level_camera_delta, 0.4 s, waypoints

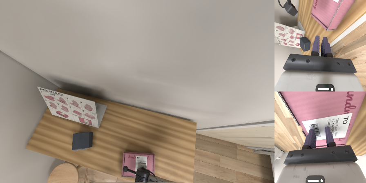R 26 890 -207, 0 100 0, 6 0 100, 30. L -106 827 -308, 4 60 80, 13 79 -60, 9. Base. Head 0 69. Camera 977, 0 93 36, 100 0 0

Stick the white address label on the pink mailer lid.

R500510500 L414474525483476472501 B500500500 E499500
